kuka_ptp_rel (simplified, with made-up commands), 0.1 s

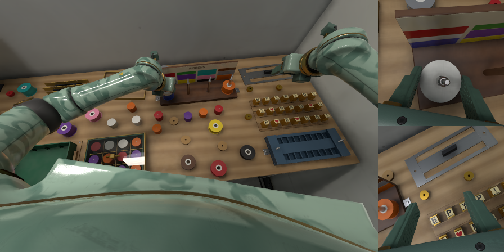R joints 58 52 -56 109 70 -90 -104, 563 -273 176, 57 1 -82, 1 -100 0, 65. L joints 48 36 -63 105 55 -91 -98, 524 162 67, 50 -5 -86, -9 -100 1, 55. Torso joints 354. Base. Camera 121 8 569, 43 6 -90, 14 -99 0

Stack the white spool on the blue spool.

L: PTP_REL {A1 0.05, A2 -0.04, A3 -0.01, A4 -0.10, A5 -0.04, A6 0.05, A7 -0.05}
L: GRIP(71.7)
